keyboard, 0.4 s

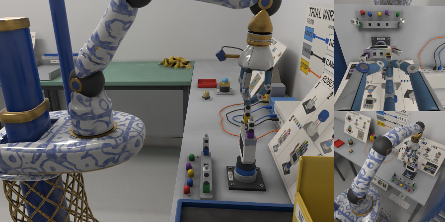R 216 273 762, -6 100 6, 61 -1 80, 6, tips 0 -12 146, 9 7 147, -7 4 145. Base. Camera 1311, -1 37 93, 100 4 0

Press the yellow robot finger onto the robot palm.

> f14 x6 index -2 -1 -1 middle 1 -1 -1
